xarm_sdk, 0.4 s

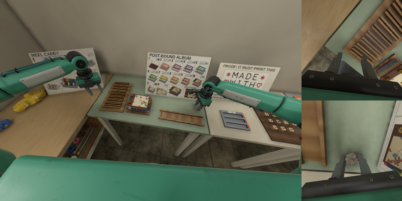R 567 -298 819, 1 0 -100, 99 15 1, 33. L 553 372 937, 0 0 -100, 46 -89 0, 49. Camera 132 5 1389, 64 4 -77, 6 -100 0
right.set_servo_cartesian([567.1, -297.6, 818.8, 179.7, 0.1, 98.7])
right.set_gripper_position(254)
left.set_servo_cartesian([552.6, 372.0, 937.5, 179.8, -0.1, 27.1])
left.set_gripper_position(382)

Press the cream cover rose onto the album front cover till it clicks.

right.set_servo_cartesian([566.3, -253.1, 876.6, 179.7, 0.2, 98.7])
right.set_gripper_position(207)
left.set_servo_cartesian([556.9, 437.6, 943.9, 179.6, -0.3, 27.6])
